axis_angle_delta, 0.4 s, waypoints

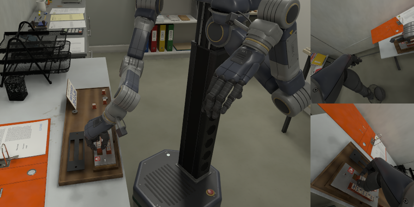R 504 75 799, -14 -16 -98, 89 -45 -6, 2, tips 15 34 125, 16 58 126, 6 44 66, -10 41 59, -21 41 53. L 322 430 1111, 0 0 -100, -100 0 0, 96, tips 15 12 123, 21 -106 124, 4 -106 125, -13 -107 122, -28 -104 102. Base. Camera 810 773 1461, -53 -66 -54, -79 61 4

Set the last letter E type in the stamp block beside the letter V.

right position: 0.0 0.0 0.0; gripper: 0.5; thumb: 0.0 -0.2 0.0; index: 0.0 0.3 0.0; middle: 0.0 0.0 0.0; ring: 0.0 0.0 0.1; little: 0.1 0.0 0.1
base: 0.0 0.0 0.0
